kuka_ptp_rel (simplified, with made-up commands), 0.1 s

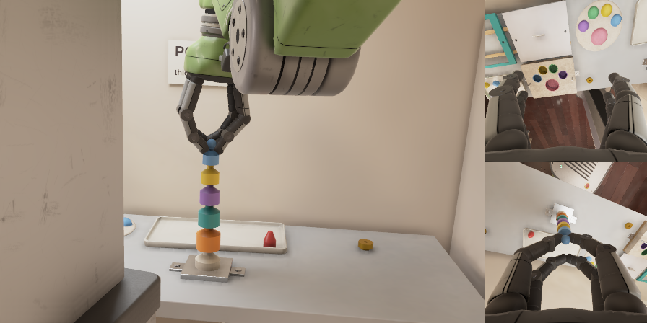R joints -27 -22 71 67 120 154 25, 412 -2 977, -2 8 -100, -49 87 8, 6, tips 19 -11 146, 18 11 146, -18 5 143, -18 -5 143. L joints 25 -39 88 65 63 -151 127, 387 344 987, 0 0 -100, 0 -100 0, 126, tips 18 74 147, 18 -74 147, -18 -74 147, -18 74 147. Torso joints 776. Base. Camera -271 -229 1115, 94 24 -23, 26 -97 4

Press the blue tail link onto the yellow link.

R: PTP_REL {A1 0.11, A2 0.71, A3 -1.59, A4 0.44, A5 0.85, A6 -0.99, A7 0.70}
R: GRIP(0.0)
L: PTP_REL {A1 -0.07, A2 0.30, A3 -0.08, A4 -0.27, A5 -0.03, A6 0.02, A7 0.04}
